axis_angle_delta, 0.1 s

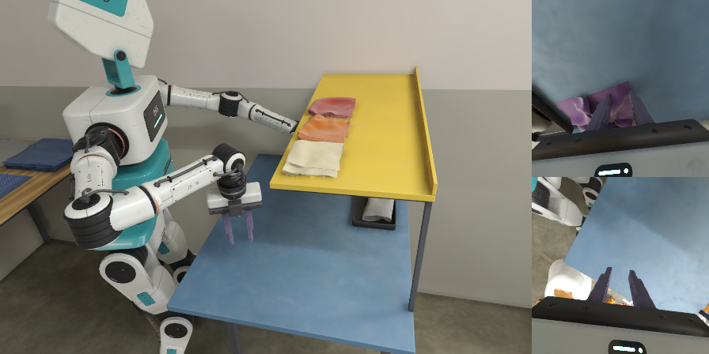R 389 -314 183, -2 14 -99, 99 11 0, 40. L 634 214 25, 14 33 -93, -92 39 0, 40. Base. Camera 497 -1097 841, -3 85 -52, 100 -2 -9

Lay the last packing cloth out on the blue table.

left position: 0.0 0.0 -1.1
base: 0.0 0.0 0.0
